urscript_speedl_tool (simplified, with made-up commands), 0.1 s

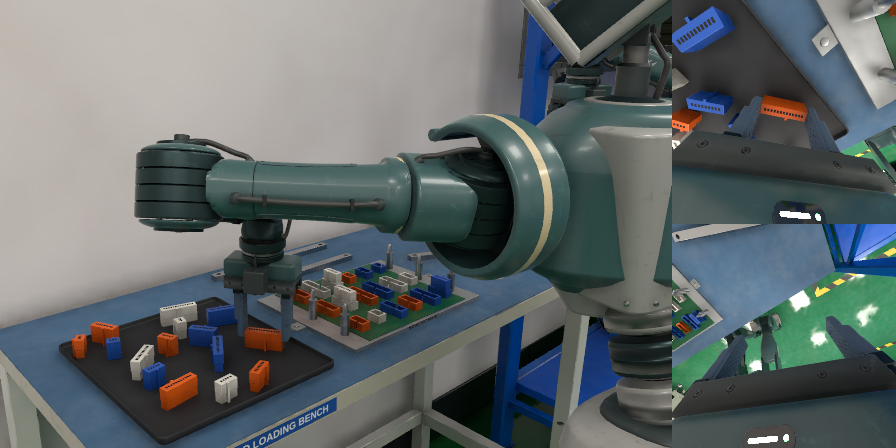R 476 212 1256, 0 100 0, 90 0 43, 110. L -108 447 911, -1 100 0, 98 1 -22, 60. Base. Camera 483, 0 29 96, 100 -1 0

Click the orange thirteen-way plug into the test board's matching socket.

right: speedl(in_tool([0.000, 0.000, 0.000, 0.00, 0.00, 0.00]), a=5)
right: rq_move(0)
left: speedl(in_tool([0.000, 0.000, 0.000, -0.02, -0.02, 0.01]), a=5)
left: rq_move(210)
set_base([0.000, 0.000, 0.00])
